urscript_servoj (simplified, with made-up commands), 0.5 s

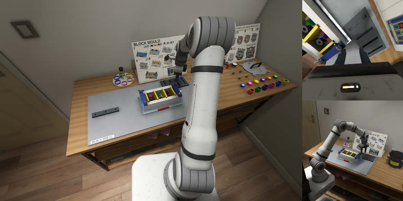R joints 10 34 92 0 54 -79, 628 -101 119, -1 0 -100, 93 -36 -1, 42. Torso joints 452. Base. Camera 0 142 678, 63 -6 -77, -10 -99 0
servoj([0.1735, 0.5995, 1.6027, -0.0057, 0.9475, -1.3766])
rq_move(157)
set_torso([0.452])
set_base([0.000, 0.000, 0.0000])

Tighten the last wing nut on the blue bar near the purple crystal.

servoj([0.1168, 0.5511, 1.6895, -0.0080, 0.9087, -1.3197])
set_base([0.000, 0.000, 0.0004])
